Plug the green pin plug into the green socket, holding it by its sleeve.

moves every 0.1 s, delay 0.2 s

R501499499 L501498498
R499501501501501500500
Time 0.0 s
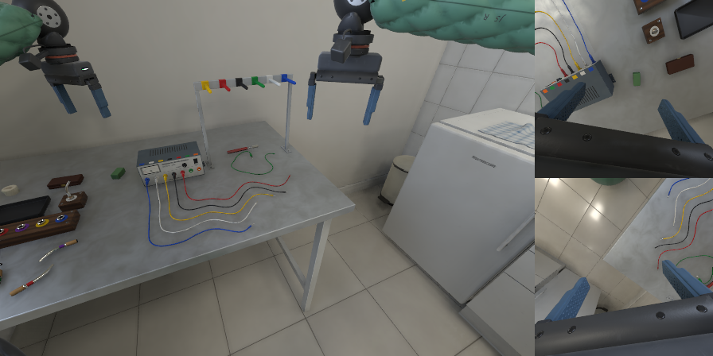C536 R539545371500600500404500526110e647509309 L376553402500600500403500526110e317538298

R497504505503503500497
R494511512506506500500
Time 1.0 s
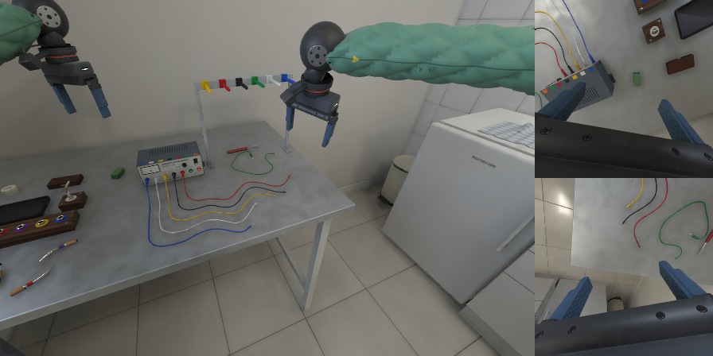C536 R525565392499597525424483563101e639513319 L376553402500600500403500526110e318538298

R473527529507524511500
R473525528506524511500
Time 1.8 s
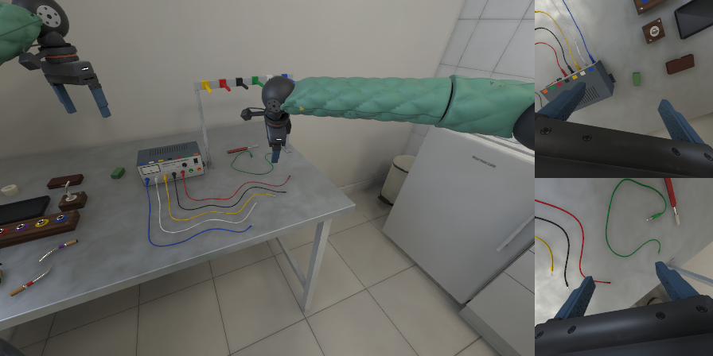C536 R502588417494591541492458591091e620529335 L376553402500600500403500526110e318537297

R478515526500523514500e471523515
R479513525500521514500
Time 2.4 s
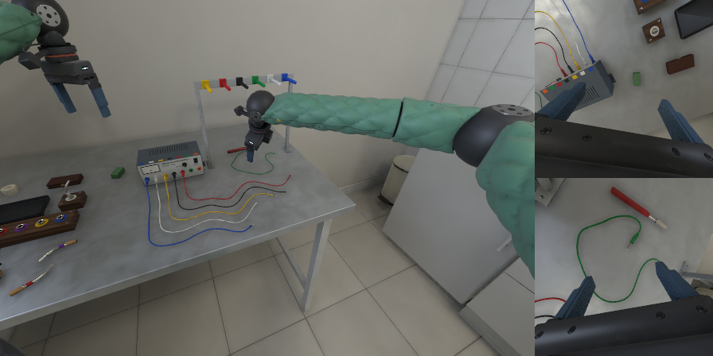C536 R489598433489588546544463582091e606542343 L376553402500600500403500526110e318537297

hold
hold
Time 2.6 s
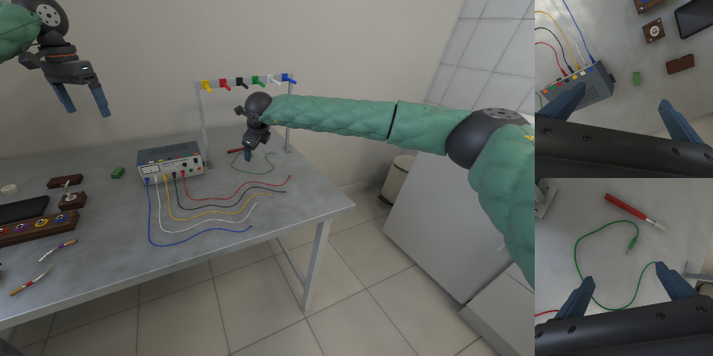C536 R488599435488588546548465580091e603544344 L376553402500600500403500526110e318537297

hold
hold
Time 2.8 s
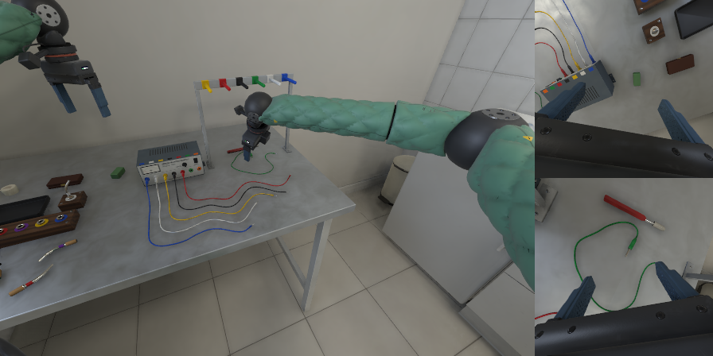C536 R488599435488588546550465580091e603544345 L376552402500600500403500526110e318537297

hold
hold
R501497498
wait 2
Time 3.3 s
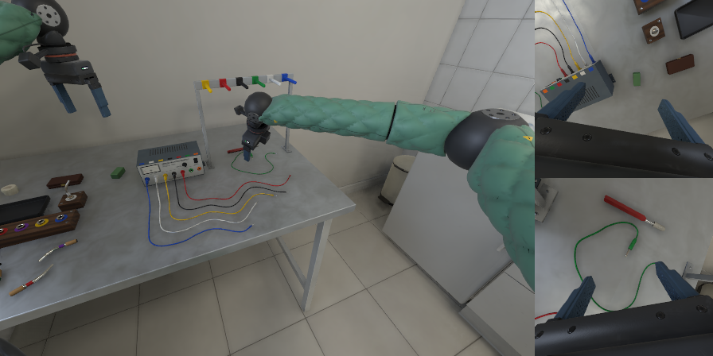C536 R488599435488588546549465580091e603544345 L376553402500600500403500526110e318537297

hold
R501501500501502502495
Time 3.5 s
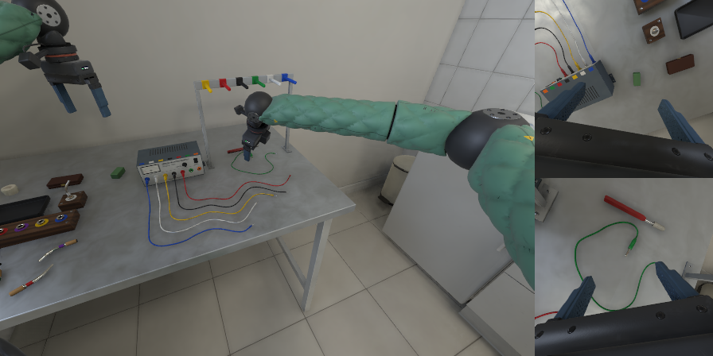C536 R488599435488588546549465580091e603544344 L376553402500600500403500526110e318537297

R500506501501504504482
R500513504499508507500
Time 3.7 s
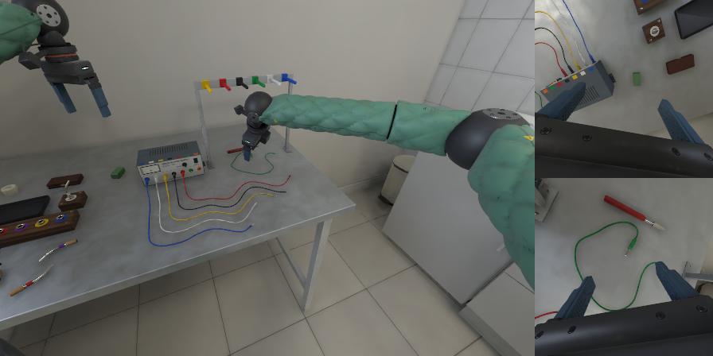C536 R488599435488588546550465579091e603544344 L376553402500600500403500526110e318537297

R499518507497513509483
R498519511494517510500
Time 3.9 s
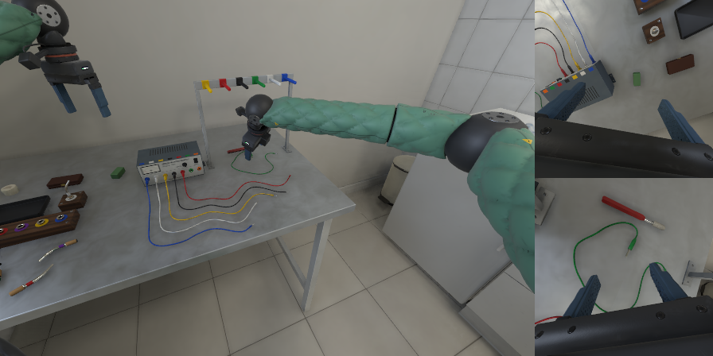C536 R487601436486587547554466577073e604546344 L376553402500600500403500526110e318537297

R497515513492519509485
R496512514489520507500
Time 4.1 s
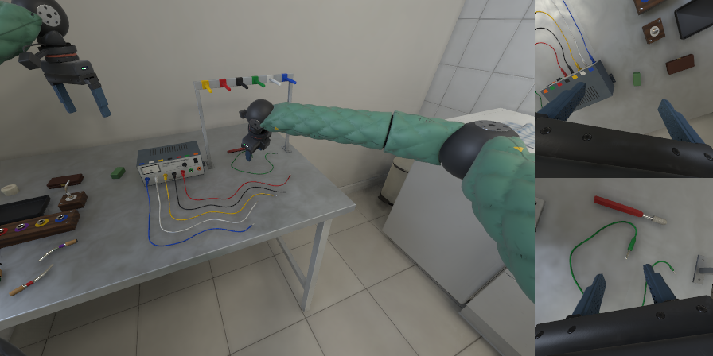C536 R487605438485588546564473572058e603550345 L376552402500600500403500526110e318537297

R496508515487520506489
R495504516487519504500
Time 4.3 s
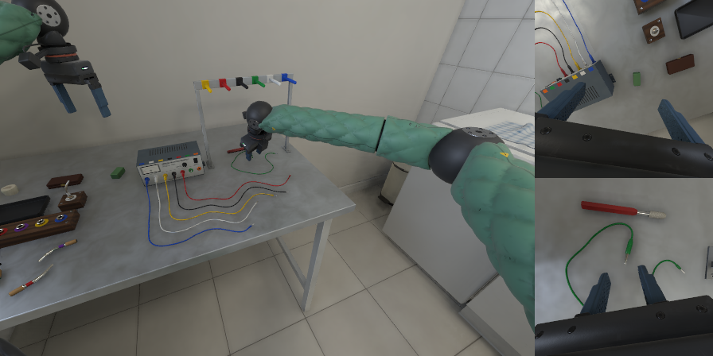C536 R486609441486590542576483563043e600554346 L376553402500600500403500526110e318537297

R495503517487518502500
R495501515489515501500
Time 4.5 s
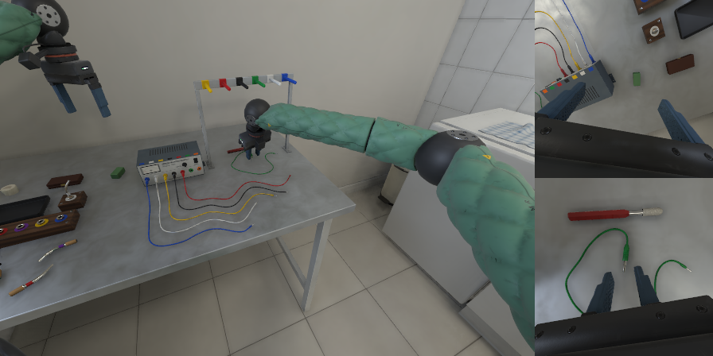C536 R485611445488593534585492553032e594556347 L376553402500600500403500526110e318537297

R497500513491512500500
R498500511494508499500
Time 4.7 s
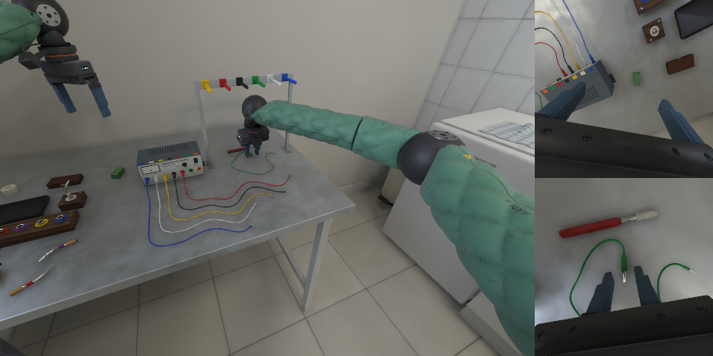C536 R484612449491596526591497542032e587557349 L376553402500600500403500526110e318537297

R498500508497505499500
R499500505498503500500
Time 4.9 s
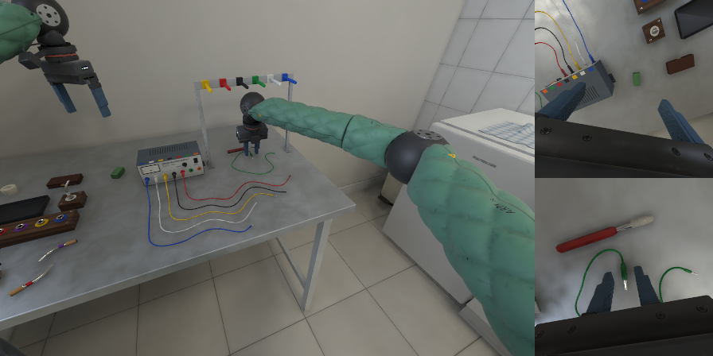C536 R483612451493598521594500535032e580557350 L377553402500600500403500526110e318537297

hold
R500499500
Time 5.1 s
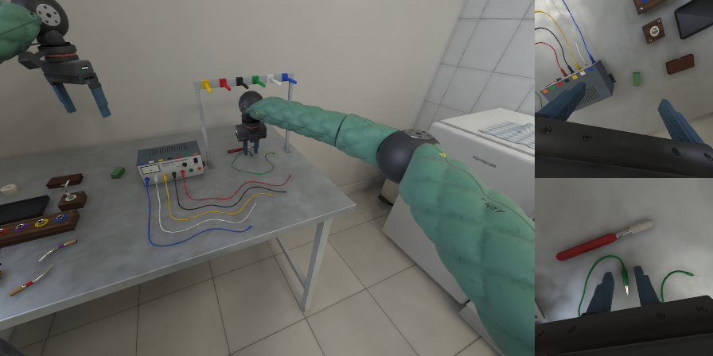C536 R483612453494598519595500532032e576557351 L377553402500600500403500526110e318537297

hold
hold
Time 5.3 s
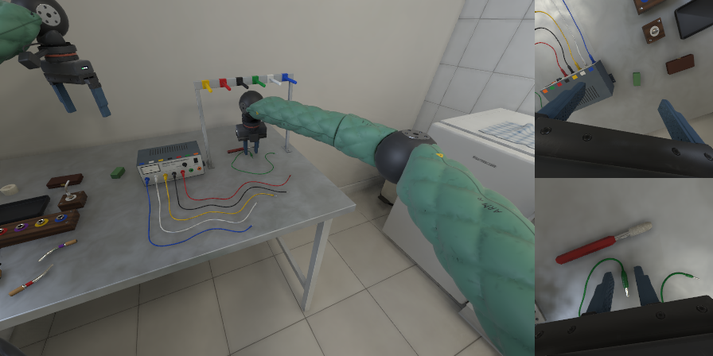C536 R483613454494598518595500531032e574557351 L377553402500600500403500526110e318537297

hold
R501499500500501500500
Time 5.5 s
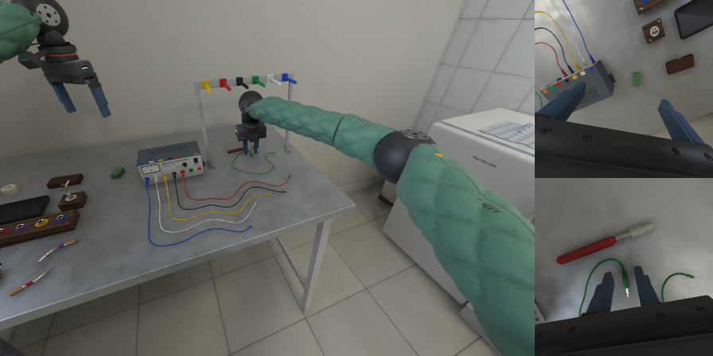C536 R483613454494598518595500531032e574557351 L377553402500600500403500526110e318537297

R501500500
R500501500
R500501501500501499500
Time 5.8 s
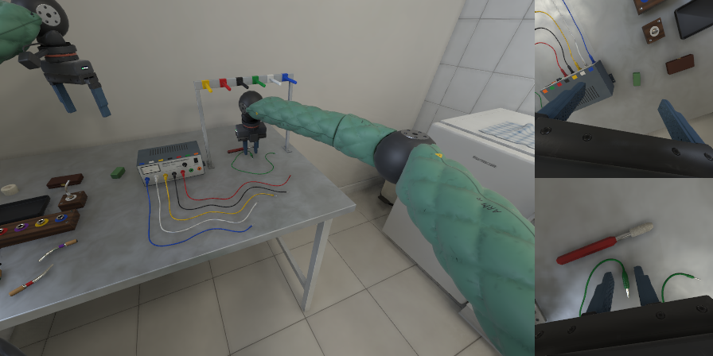C536 R483613454494598518595500531032e574557351 L377553402500600500403500526110e318537297

R501500500500501499468
hold
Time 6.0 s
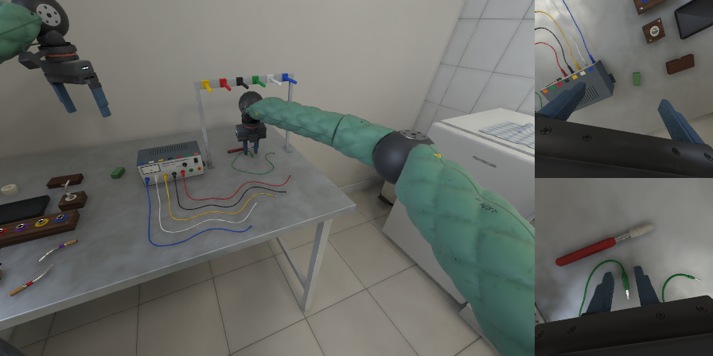C536 R483613454494598518595500530032e573557351 L377553402500600500403500526110e318537297

R502498499
hold
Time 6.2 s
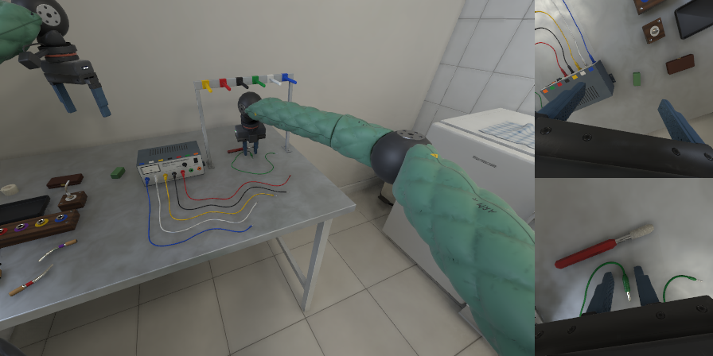C536 R482614455495598518596500530032e572557351 L377553402500600500403500526110e318537297

hold
hold
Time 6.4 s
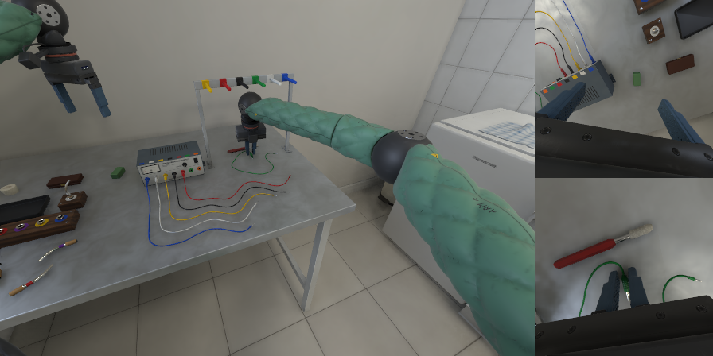C536 R483614455495598518596500529008e572557351 L377553402500600500403500526110e318537297

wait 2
R501497497501499501500
R501496494502497501500
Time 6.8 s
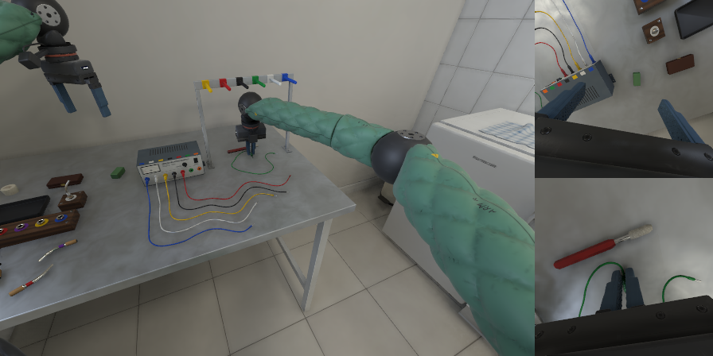C536 R483614455495598518596499529008e572557351 L377553402500600500403500526110e318537297

R501494489504493501500
R501492483506488501500
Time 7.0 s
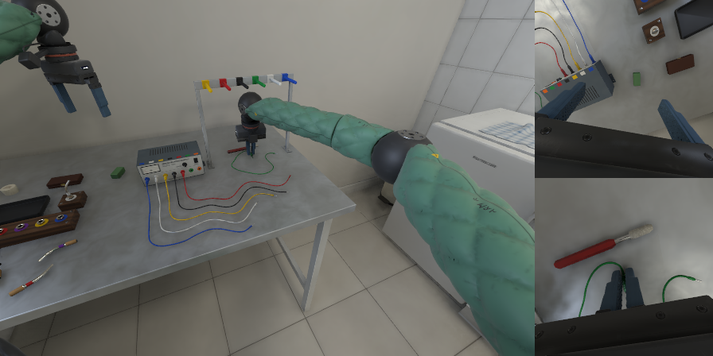C536 R483614455494598519595500530007e573557351 L377553402500600500403500526110e318537297

R502492477507483500500
R500492472508478499500
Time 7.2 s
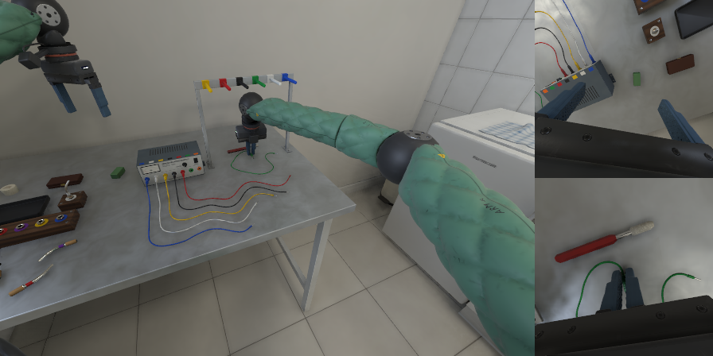C536 R483613453493598521594499534007e577557351 L377553402500600500403500526110e318537297

R498493470509476498500
R497493469509475497500
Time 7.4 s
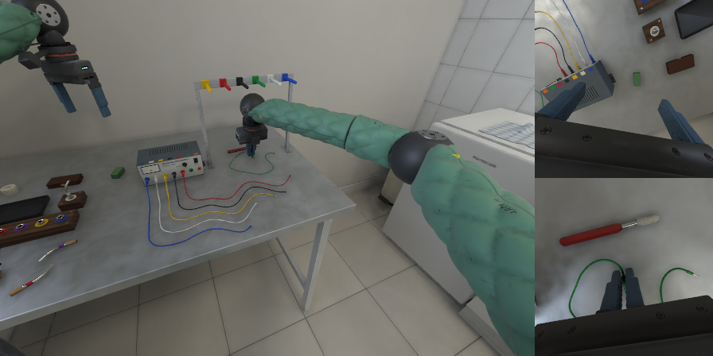C536 R483612448490596525589497545007e584557350 L377552402500600500403500526110e318537297

R496494469508474495500
R494495469507474493500
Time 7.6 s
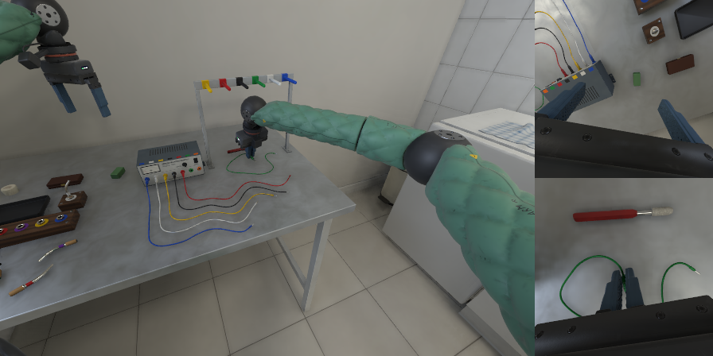C536 R482610442487595530580492560007e591556348 L377552402500600500403500526110e318537297

R491495471505475492500
R490495473503475491500
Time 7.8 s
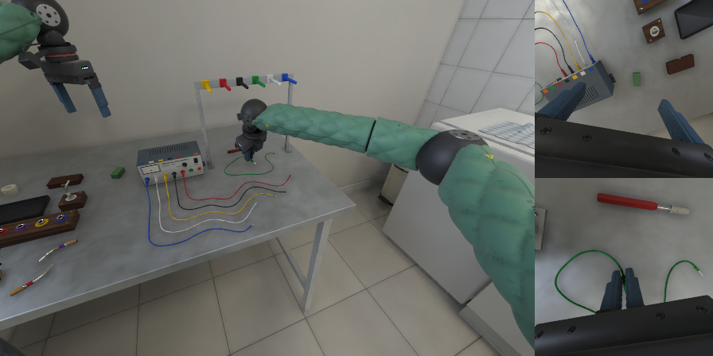C536 R482609436484593533566485573007e596555347 L376552402500600500403500526110e318537297

R487495474502475490500
R486495475501475489500
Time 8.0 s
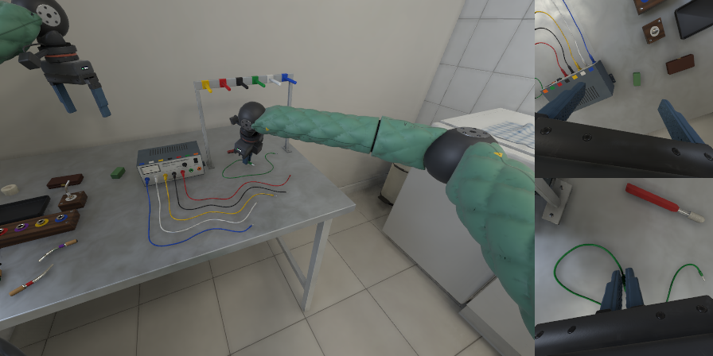C536 R480609430484592534551478583007e598553347 L376552402500600500403500526110e318537297

R484496477500475488500
R483496480498475488500
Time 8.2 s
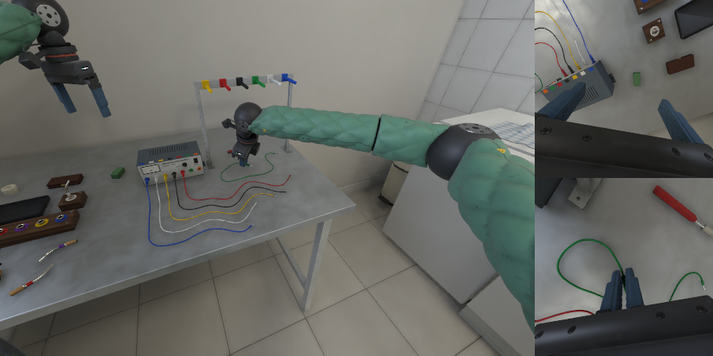C536 R477608425484593533533473591007e598551347 L376553402500600500403500526110e318537297

R481496481497475488500
R482495483496476489500
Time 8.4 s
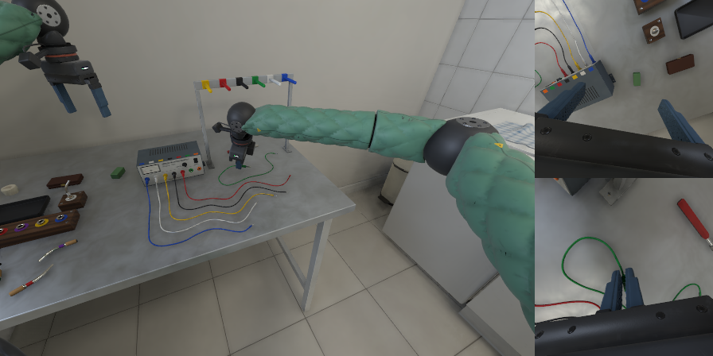C536 R474607420487594530513471595007e595548347 L376553402500600500403500526110e318537297

R481496483496475489500
R482496484495475490500
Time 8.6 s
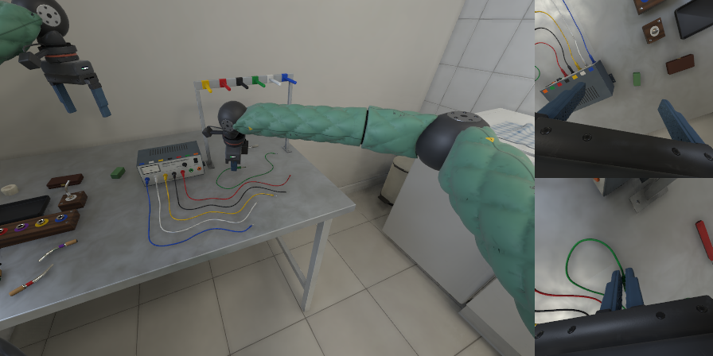C536 R469607416490596526492473596007e590546348 L376553402500600500403500526110e318537297

R482496485495475491500
R483496486495474492500
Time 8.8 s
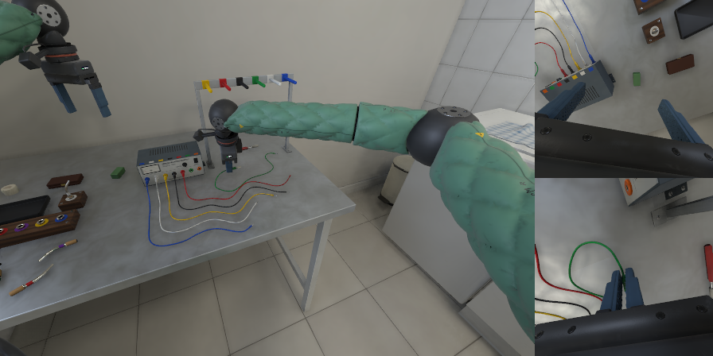C536 R465606413493597521472478593007e585544349 L377553402500600500403500526110e318537297

R484496487495474493500
R485497488495475494500
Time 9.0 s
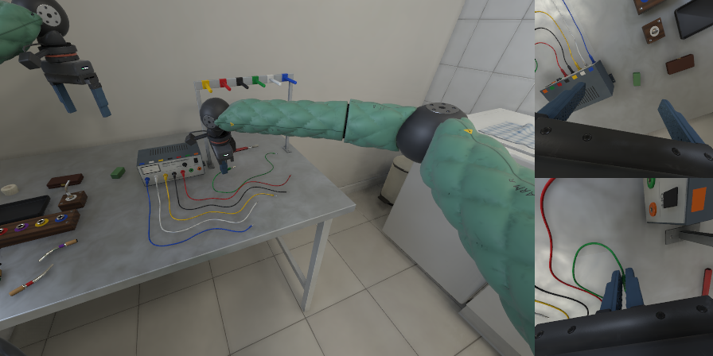C536 R461606410497599517454484587007e580543350 L377553402500600500403500526110e318537297

R485497487494474495500
R486497488494473496500
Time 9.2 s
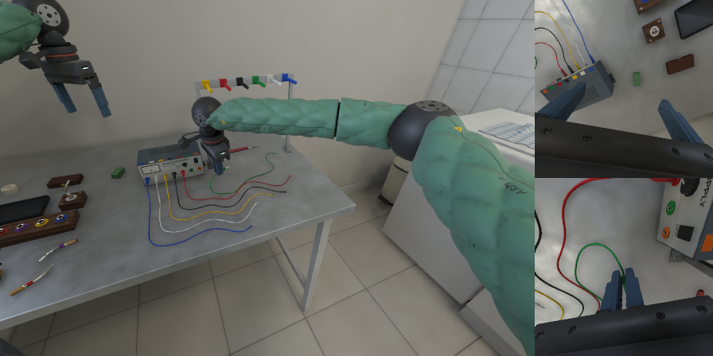C536 R458605407499599513437490577007e575542351 L377553402500600500403500526110e318537297

R487497489494473497500
R487498489494473498500
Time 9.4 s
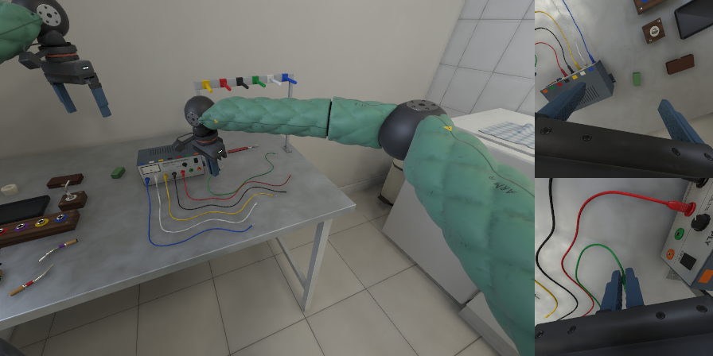C536 R455605405501600508423496564007e571542351 L377553402500600500403500526110e318537297

R488498490494474499500
R488498490493473499500
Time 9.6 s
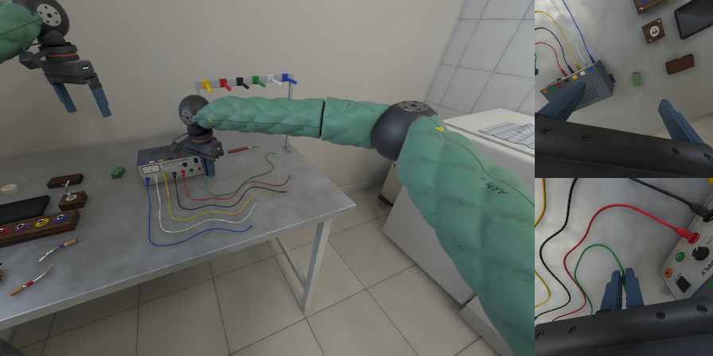C536 R452605402502600504412500547007e568543351 L377553402500600500403500526110e318537297

R488498492493474500500
R488499492493473500500
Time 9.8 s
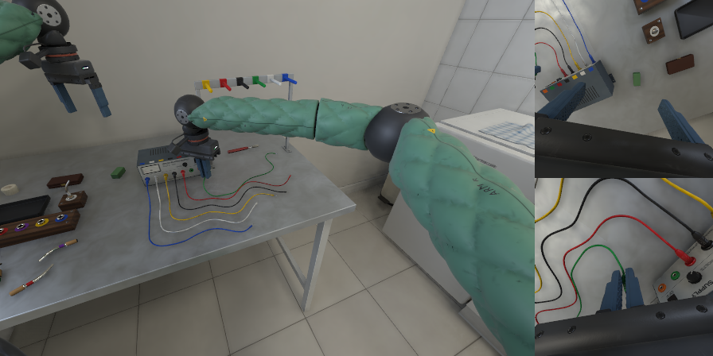C536 R449605400503600500404503529007e565544352 L377553402500600500403500526110e318537297

R489500494493474501500
R489500496492475502500
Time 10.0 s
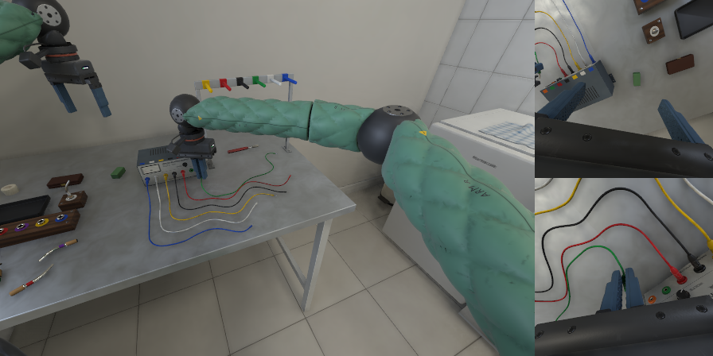C536 R446605399504600495401504509007e561545352 L377553402500600500403500526110e318537297

R489501499493478502500
R490501502495482502500
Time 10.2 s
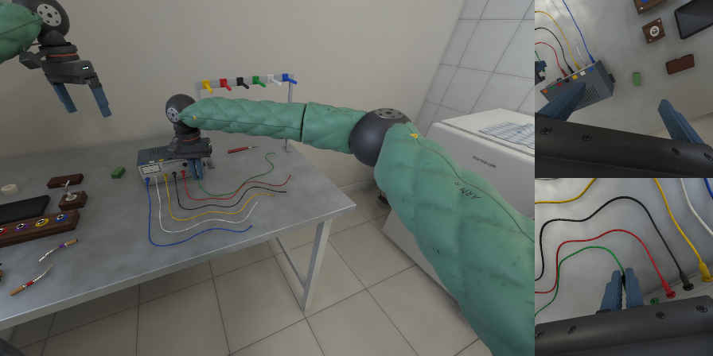C536 R444605398505599490401504489007e558547352 L377553402500600500403500526110e319537298

R493501503497489501500
R497500503498495500500
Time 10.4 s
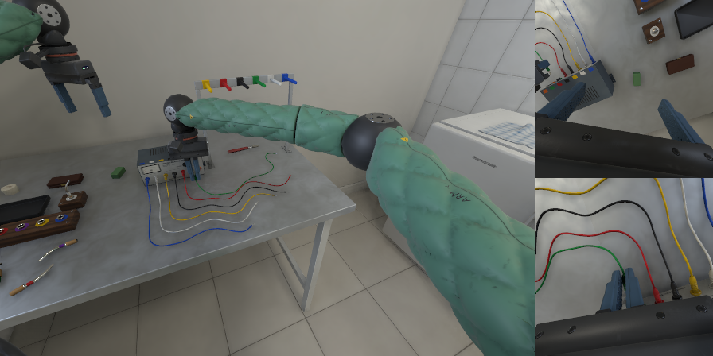C536 R441606398505599485404501473007e554549352 L377553402500600500403500526110e319537297

hold
hold
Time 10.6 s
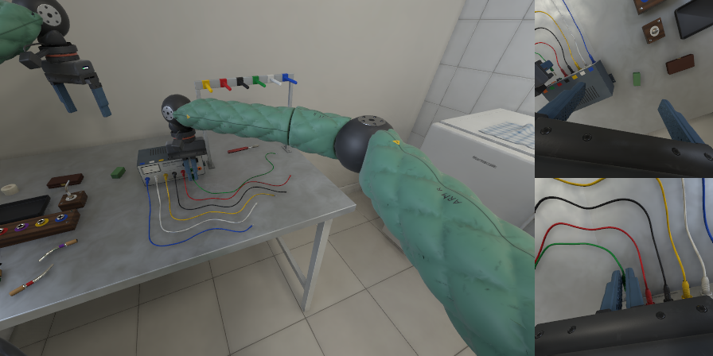C536 R439606399505598483407499464007e551550351 L377553402500600500403500526110e319537297

R500498499
hold
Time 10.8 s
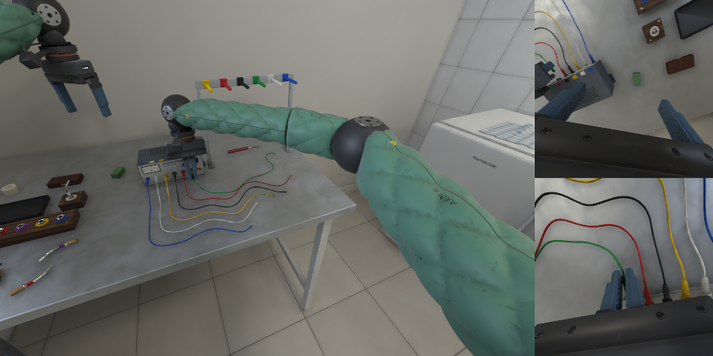C536 R439606399506598482407499462007e549550351 L377553402500600500403500526110e319537297

R500499499
R500499501
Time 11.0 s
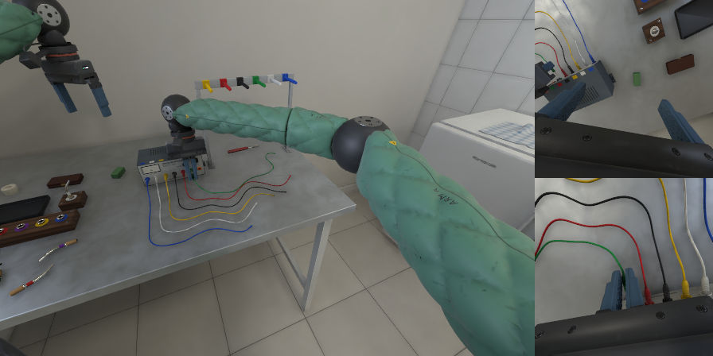C536 R439606399506598482407499462007e549550351 L377552402500600500403500526110e319537297

R499499503
R498499503
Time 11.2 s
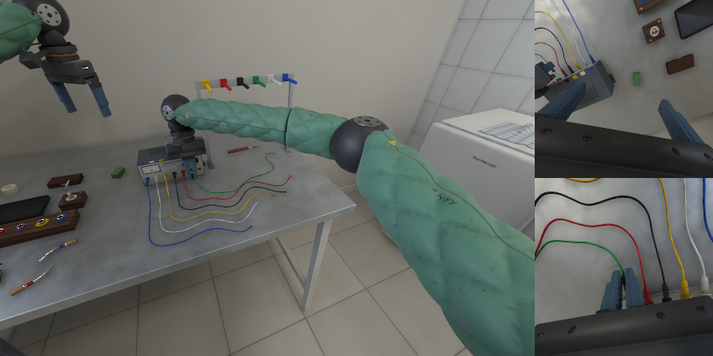C536 R439606399506598482407499462007e549550351 L377553402500600500403500526110e319537297

R498499503
R499498504
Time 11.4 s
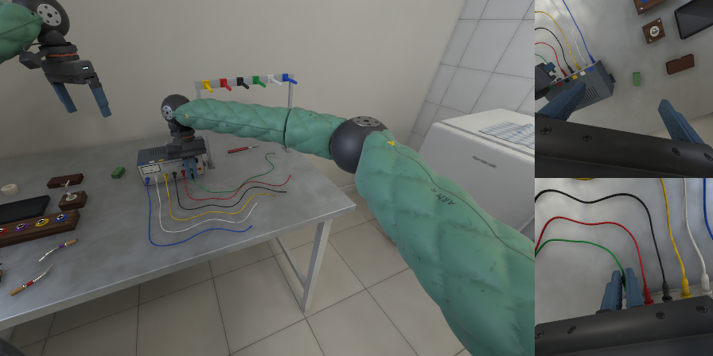C536 R439606400506598482407499462007e548550351 L377553402500600500403500526110e319537297

R499498505
R498498506
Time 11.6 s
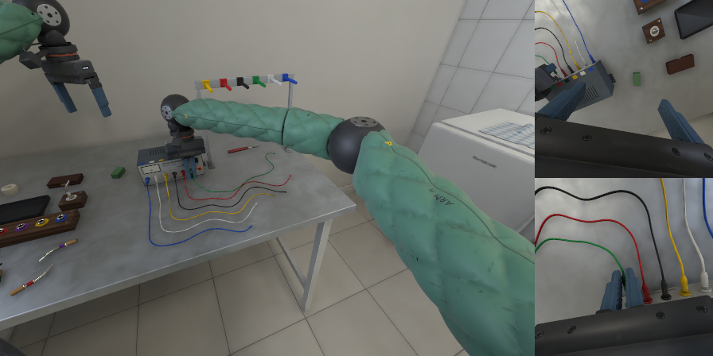C536 R438607401506598482407499462007e547550351 L377553402500600500403500526110e319537297

R497499508502500501500
R497499510
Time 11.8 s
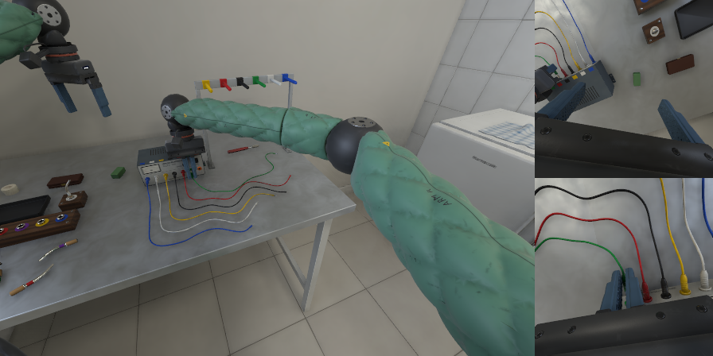C536 R438607402507598481407499462007e546550351 L377552402500600500403500526110e319537298

R496499510
R496498509
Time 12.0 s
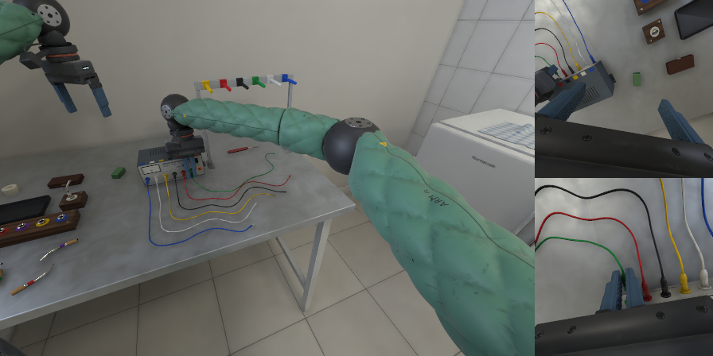C536 R437606403507598481407499462008e544551352 L377552402500600500403500526110e318537298

R497497505
R497498505
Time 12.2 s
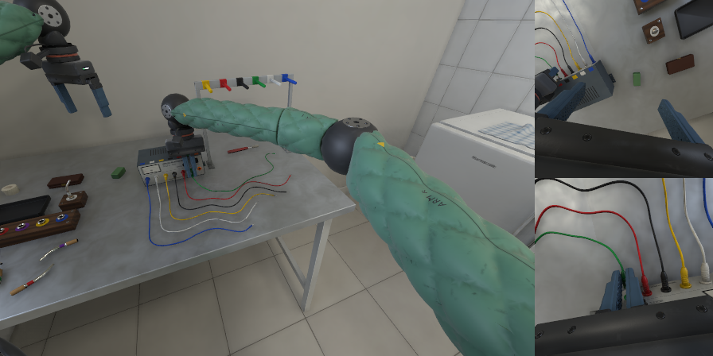C536 R437607405506598482407499462008e543551351 L377553403500600500403500526110e319537298

R498498503
hold
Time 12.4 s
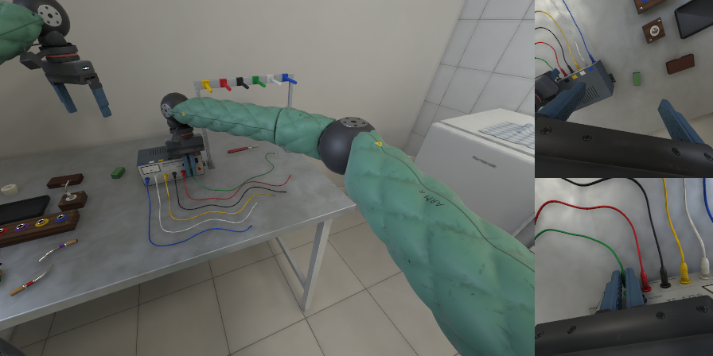C536 R436607406507598482407499462008e542550351 L377553402500600500403500526110e318537298

hold
R499498500
